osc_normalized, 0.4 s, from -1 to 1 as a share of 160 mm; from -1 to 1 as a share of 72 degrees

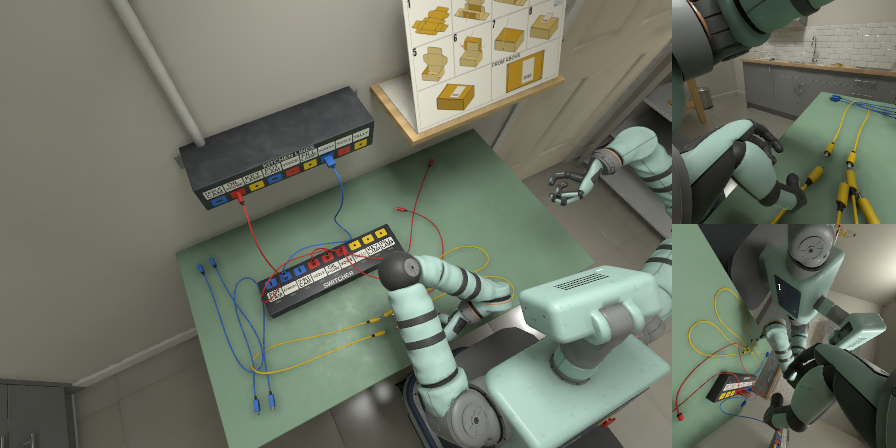R 454 -250 1075, 56 66 -50, -77 64 0, 13, tips 14 21 91, 14 57 91, 5 37 62. L 319 155 859, 49 56 -67, 75 -66 0, 21, tips 13 -16 91, 14 -62 92, 5 -37 62. Base. Camera 249 417 1806, 43 -18 -88, -43 -90 -3

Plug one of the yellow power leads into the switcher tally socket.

[0.000, 0.000, 0.000, 0.000, 0.000, 0.000, 0.67, 0.000, 0.000, 0.000, 0.000, 0.000, 0.000, 0.000, 0.000, 0.000, 0.075, 0.089, -0.082, -0.005, -0.001, 0.007, 0.61, 0.001, -0.020, 0.000, 0.001, 0.033, 0.000, 0.000, 0.000, 0.000, 0.000, 0.000, 0.000]
